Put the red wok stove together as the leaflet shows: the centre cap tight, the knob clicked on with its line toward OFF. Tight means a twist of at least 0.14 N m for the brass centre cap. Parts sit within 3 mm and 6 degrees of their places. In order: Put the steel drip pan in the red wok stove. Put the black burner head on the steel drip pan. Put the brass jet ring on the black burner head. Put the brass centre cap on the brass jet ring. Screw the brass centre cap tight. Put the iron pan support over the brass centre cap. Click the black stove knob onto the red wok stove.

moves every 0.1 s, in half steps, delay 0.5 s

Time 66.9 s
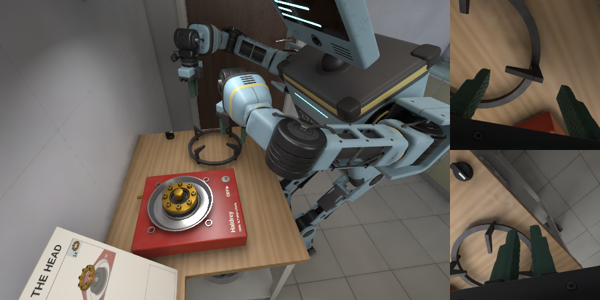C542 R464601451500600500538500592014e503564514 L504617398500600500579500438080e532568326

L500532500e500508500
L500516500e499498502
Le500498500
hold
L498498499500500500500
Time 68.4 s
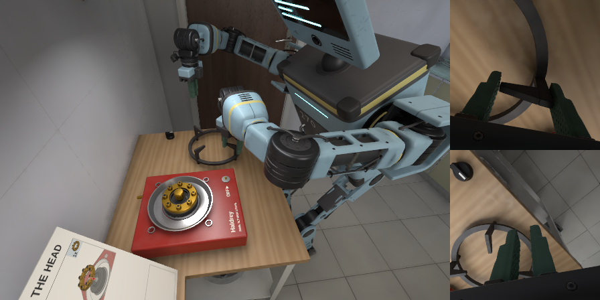C542 R464601451500600500538500592014e503564514 L503632397500600500579500439054e531575326

L493424494505482505500
L489404487505470505500
L481402472503458505500
L473412457503448505500e520446474
L468428443501440504500e521456471
L465438438501434504500e521464469
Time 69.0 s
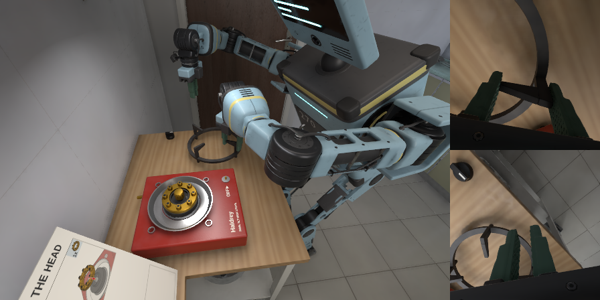C542 R464602451500600500538500592014e503564514 L503626397499600501582502442053e531573325

L465454434501432504500e519474470
L463464433501432504500e519478470
L462478429499432504500e518482472
L459484424499432504500e516488473
L456498419499436504500e514500471
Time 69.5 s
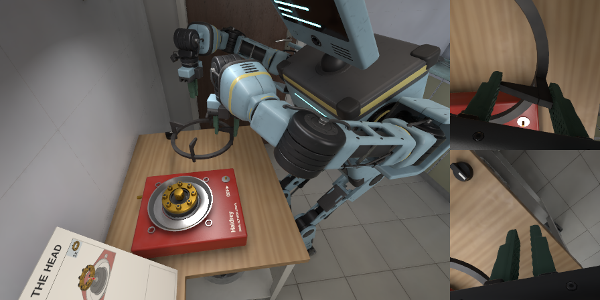C542 R464602451500600500538500592014e503564514 L497604386498600499599502486053e535561321

L455510417499442504500e511502474
L459526424497452503500
L468538437496464505500
L480542461496478505500
L489536478495484503500
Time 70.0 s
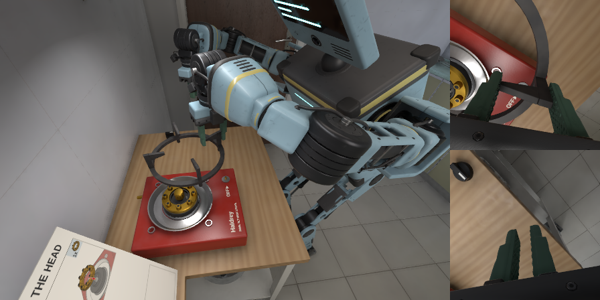C542 R464602451500600500538500592014e503564514 L487598367498600498587502549053e539556313

L496520493
hold
hold
hold
hold
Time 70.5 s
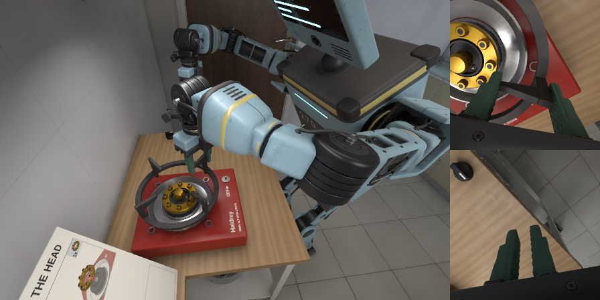C542 R464601451500600500538500592014e503564514 L479607351498600498564503577053e541561307

L500494500495500505500
hold
hold
L500494500
hold
hold
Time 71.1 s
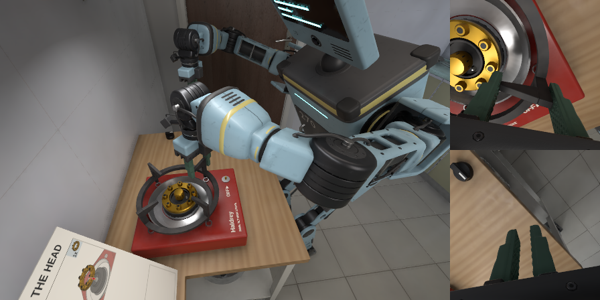C542 R464601451500600500538500592014e503564514 L479609351499600497562503578053e541562307

L502496501
L502500501497498503500
L502504499
L501506498
L500506500
L500506500
L500506500
L500506500
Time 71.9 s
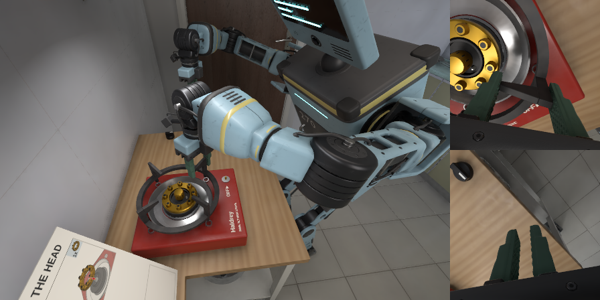C542 R464601451500600500538500592014e503564514 L479609351498600496562504579053e541562307

L500508500
L500506500
hold
hold
R473498484500494500518 L500502500500500500529
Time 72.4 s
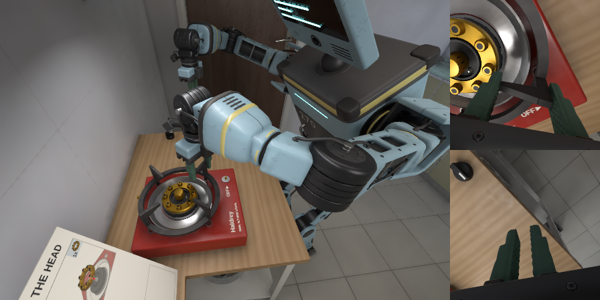C542 R464601451500600500538500592014e503564514 L479612351498600496562504579053e541564306

R444498470500486500500
R426502459500476500500
R421506455500468500500 L499496498
R425512456500462500500 L502472499
R430522460500462500500e471500432 L505446495e510466501
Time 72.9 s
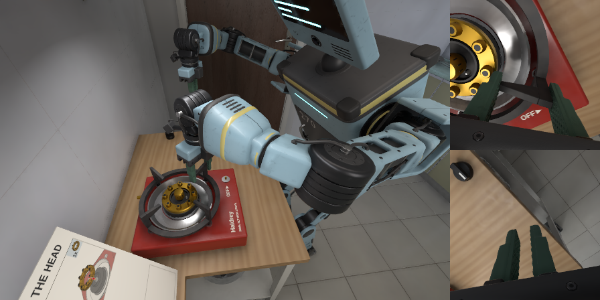C542 R464601451500600500538500592014e503564514 L479614351498600496562504579053e541565306

R434542463499464502500 L519434476
R437562466499468502500 L534436453
R461584477500478500500 L546452434
R484594489499488502500 L553468423502500499500
R496586499 L558482419e563496430
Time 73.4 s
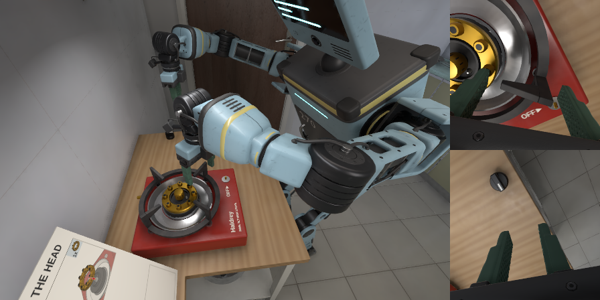C542 R446602441500600500515500599032e494564498 L479612351498600496562504579082e541564306

R500562500 L558492419501500498500
R500534500500500500500 L556502418501500496500
R500512500 L555506416503500497500
L557508416
L557510416e574512452
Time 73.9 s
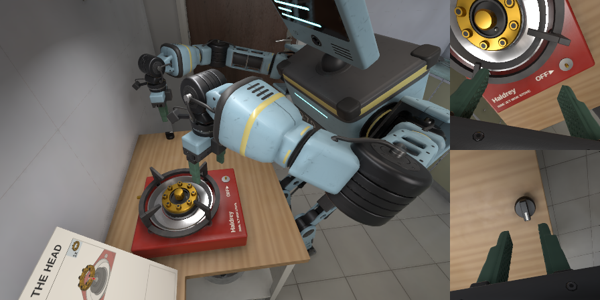C542 R434620434500600500492500600032e489571486 L489598338497600497562504579082e551557295

L556514418501500498500
L553516421
L547516430
L537514444501498498500
L521508469
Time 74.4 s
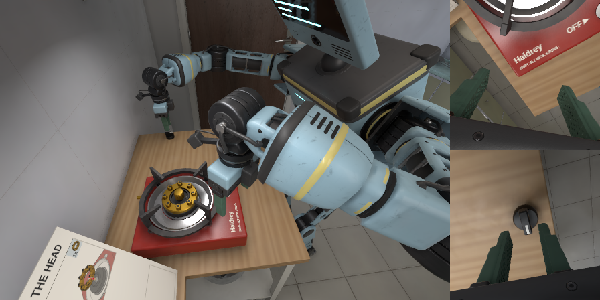C542 R434629434500600500491500600032e489575487 L504598316499600499562502579082e569561278

hold
L500500500
hold
hold
hold
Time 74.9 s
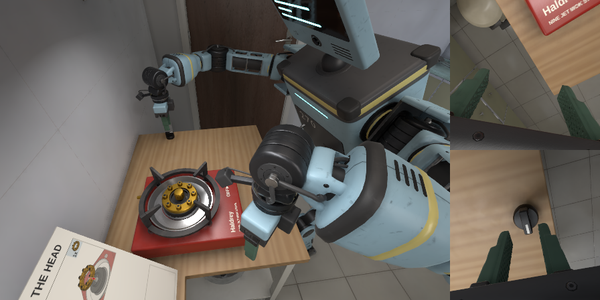C542 R434628434500600500491500600032e489575487 L517602296499600500561501579082e587566269

L498500499
hold
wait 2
R499526502500496500500
R498550501500494500500
R499556502500494500500
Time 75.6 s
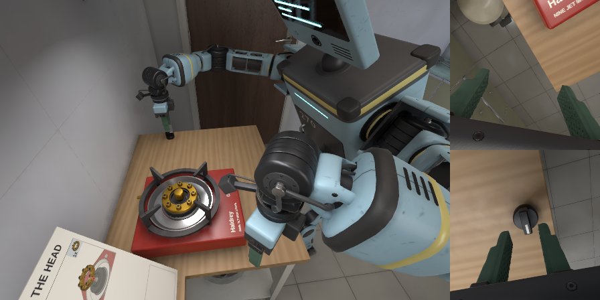C542 R434628434500600500491500600032e489575487 L518602295500600500561500579082e588566269

R500540500
R500522500
hold
hold
hold
R500500500500500500468
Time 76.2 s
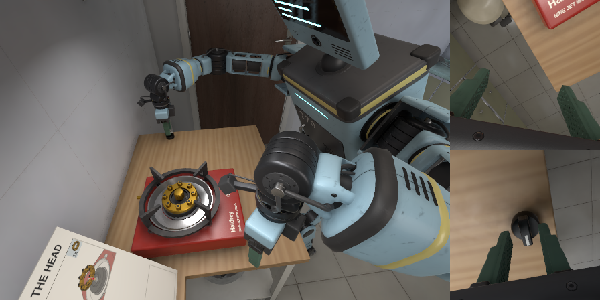C542 R433636434500600500488500599032e489579487 L518602295500600500561500579082e588566269

hold
hold
hold
hold
hold
R502488499500502500500
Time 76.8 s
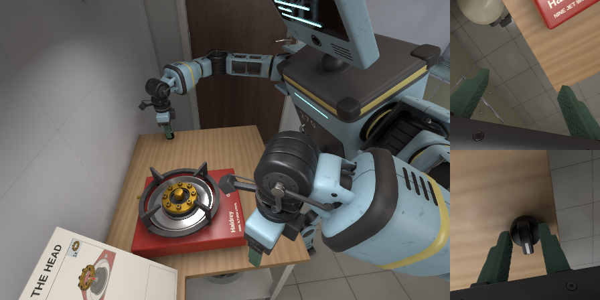C542 R433639434500600500488500599028e489580487 L518602295500600500561500579082e588566269

R506466493500504500500
R519450476498510499500
R538450453500518500500e499470489
R554458434500524500500e497468481
R558462425500530500500e497476474
R561466422500538500500e495482467
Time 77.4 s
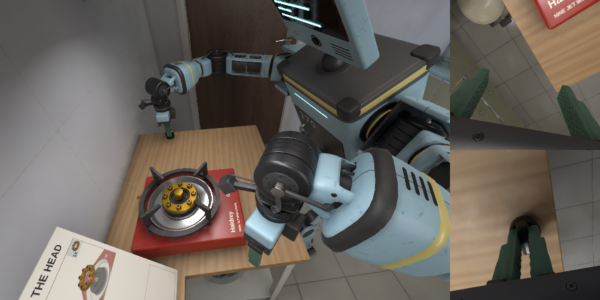C542 R434637434500600500489500599011e489580487 L518602295500600500561500579082e588566269

R563474422501544498500e494482461
R561474422500550500500
R562472420500556500500 L500498500
R564478420500562500500
R563478422500564500500
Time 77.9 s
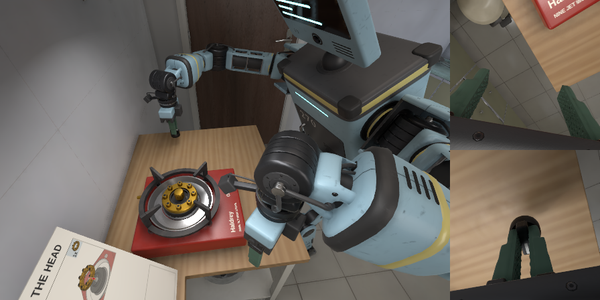C542 R446625419499600500510500600011e489573484 L518602295500600500561500579082e588565269

R564478420500564500500
R564482420500564500500
R564482418500560500500e510478436
R562484420500556500500e514474429
R562486420500550500500
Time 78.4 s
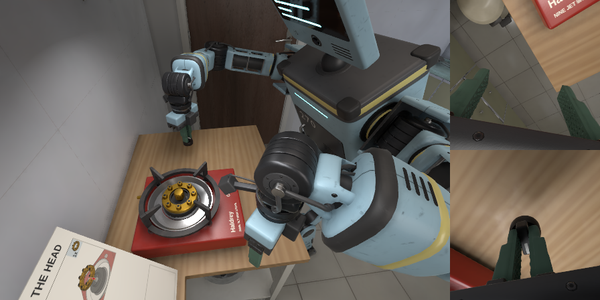C542 R463619398500600500557500582011e488568472 L518602295500600500561500579082e588566269

R564488418498542501500
R563494422498534501500
R560498426500528500500
R551506437500522500500
R536514454500514500500
